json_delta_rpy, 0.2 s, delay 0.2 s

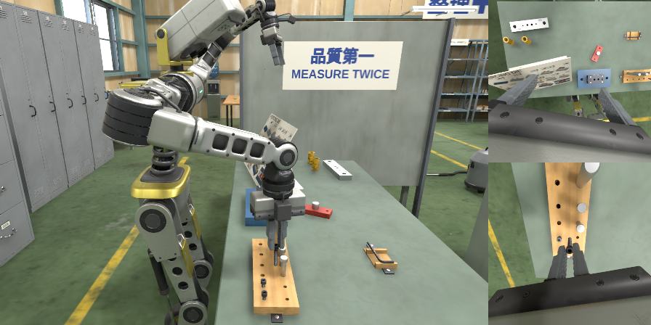R 317 -430 127, 0 -1 -100, 98 20 0, 12. L 395 210 520, 28 -9 -96, -30 -96 0, 110. Base. Camera 232 -1042 509, 2 95 -30, 100 -2 0

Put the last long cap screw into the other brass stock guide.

{"right": {"position": {"x": -8.6, "y": 37.5, "z": 9.7}, "rotation": {"roll": -0.2, "pitch": -0.3, "yaw": 8.0}, "grip": 0.00}}
